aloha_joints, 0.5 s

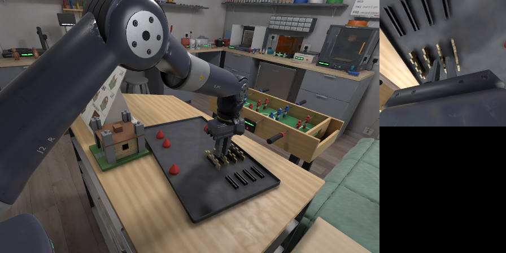R joints -6 61 49 0 70 -74, 668 64 36, 0 0 -100, -98 18 0, 17. Torso joints 444. Base. Camera 238 -267 429, 56 66 -50, 78 -62 6
[-0.104, 1.064, 0.850, 0.002, 1.225, -1.284, 0.16, 0.444, 0.000, 0.000, 0.000]

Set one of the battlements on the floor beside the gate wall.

[-0.105, 1.076, 0.855, 0.001, 1.209, -1.284, 0.00, 0.444, 0.000, 0.000, 0.000]
